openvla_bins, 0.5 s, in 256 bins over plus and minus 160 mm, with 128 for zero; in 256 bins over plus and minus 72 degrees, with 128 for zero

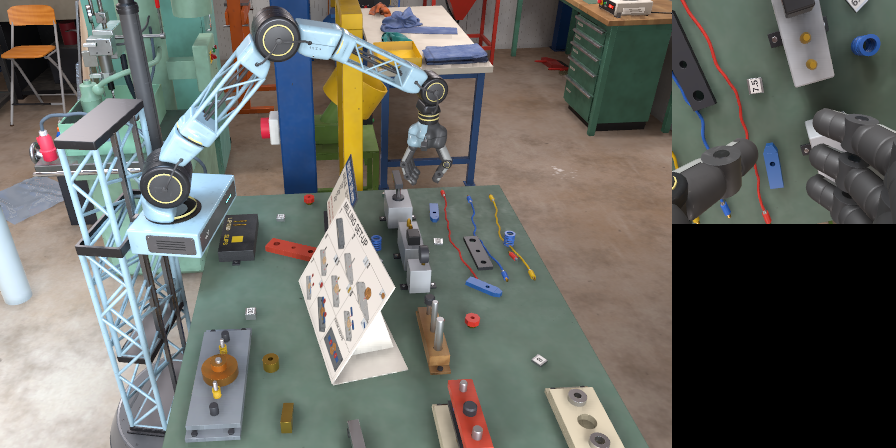R 274 -150 1870, 3 85 53, -96 -13 26, 41, tips 0 -33 176, 30 31 178, 0 31 178, -30 31 178. Base. Camera 1103, -2 -85 -53

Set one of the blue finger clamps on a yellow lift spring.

162 128 219 127 112 120 68 128 128 128 128 128 128 128 128 128 128 128 128 128 128 128
